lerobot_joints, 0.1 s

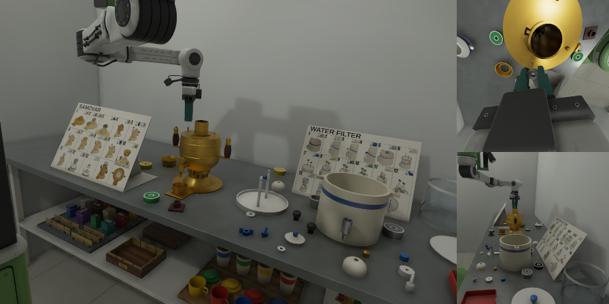R joints -75 80 94 108 -79 -89 27, 720 142 267, 0 -1 -100, -86 -51 0, 20. Torso joints 507. Base. Camera -210 -505 469, 86 42 -28, 46 -88 9
{"j1.pos": -75.4, "j2.pos": 79.8, "j3.pos": 93.7, "j4.pos": 107.7, "j5.pos": -79.4, "j6.pos": -89.5, "j7.pos": 26.9, "grip.pos": 22, "t1.pos": 507.5, "forward.pos": 0.0, "left.pos": 0.0, "turn_left.pos": 0.0}

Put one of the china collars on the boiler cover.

{"j1.pos": -75.5, "j2.pos": 79.1, "j3.pos": 94.5, "j4.pos": 107.5, "j5.pos": -78.4, "j6.pos": -89.0, "j7.pos": 27.1, "grip.pos": 0, "t1.pos": 507.5, "forward.pos": -0.1, "left.pos": -0.1, "turn_left.pos": 0.0}
